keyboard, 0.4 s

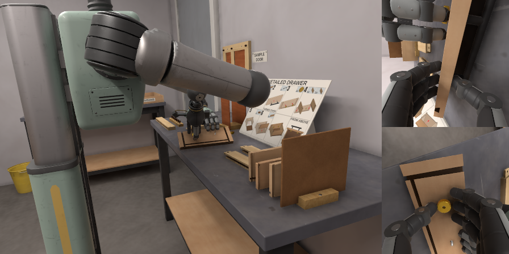R -4 281 1088, -9 84 54, -5 -55 84, 24, tips 0 -22 145, 23 16 147, 0 19 147, -23 16 147. L 78 287 1142, 20 47 -86, -16 88 45, 12, tips 0 16 144, 23 -13 146, 0 -14 146, -23 -16 146. Base. Camera 1141, -2 22 97, 100 7 0

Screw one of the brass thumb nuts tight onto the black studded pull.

R> x23 thumb 0 29 -13 index 0 -11 -5 middle 0 -7 -4 ring 0 -12 -6 L> x12
